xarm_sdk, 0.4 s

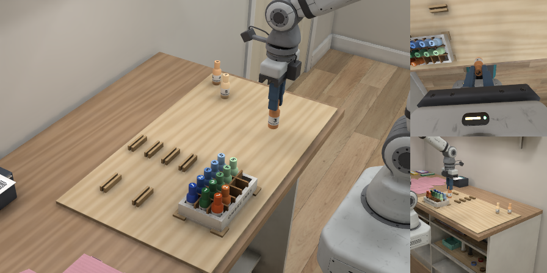R 377 26 181, 0 -1 -100, 4 -100 1, 16. Camera -103 1093 894, 43 -69 -58, -84 -55 3
arm.set_servo_cartesian([376.5, 25.7, 180.6, 179.7, 0.1, 2.5])
arm.set_gripper_position(121)

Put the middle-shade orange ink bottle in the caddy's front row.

arm.set_servo_cartesian([371.9, 124.4, 179.5, 180.3, 0.1, 2.5])
arm.set_gripper_position(0)
